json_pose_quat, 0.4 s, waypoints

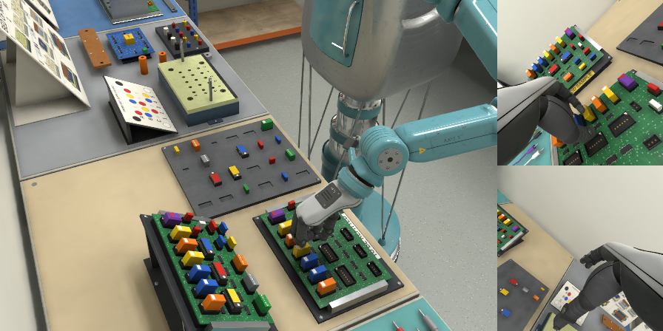R 466 67 393, 0 0 -100, 100 0 0, 96, tips 15 -12 123, 21 106 124, 4 106 125. L 437 453 55, 1 0 -100, -100 0 -1, 17, tips 15 -22 124, 17 -65 123, 6 -44 74. Base. Camera 806 944 780, -32 -67 -67, -91 42 1
{"right": {"position": [0.466, 0.067, 0.393], "rotation": [0.001, -0.707, -0.707, -0.001], "gripper": 0.096, "thumb": [0.015, -0.012, 0.123], "index": [0.021, 0.106, 0.124], "middle": [0.004, 0.106, 0.125]}, "left": {"position": [0.437, 0.453, 0.055], "rotation": [0.002, -0.706, 0.709, -0.003], "gripper": 0.017, "thumb": [0.015, -0.022, 0.124], "index": [0.017, -0.065, 0.123], "middle": [0.006, -0.044, 0.074]}, "base": [0.000, 0.000, 0.000]}

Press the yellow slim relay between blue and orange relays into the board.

{"right": {"position": [0.467, 0.070, 0.393], "rotation": [0.000, -0.707, -0.707, 0.000]}, "left": {"position": [0.429, 0.457, 0.036], "rotation": [-0.004, -0.707, 0.707, 0.008], "gripper": 0.025, "index": [0.013, -0.080, 0.127], "middle": [0.006, -0.044, 0.073]}}
